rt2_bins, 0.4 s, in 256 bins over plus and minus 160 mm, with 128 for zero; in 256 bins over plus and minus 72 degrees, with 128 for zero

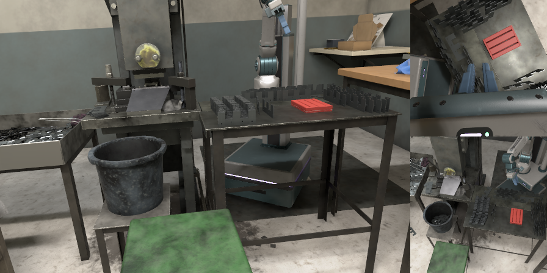R 489 230 987, -10 42 -90, 97 25 1, 13. Base. Camera 1734 578 983, -81 -49 -32, -50 86 -5

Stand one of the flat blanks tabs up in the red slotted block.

0 164 102 64 128 128 145 225 128 128 128
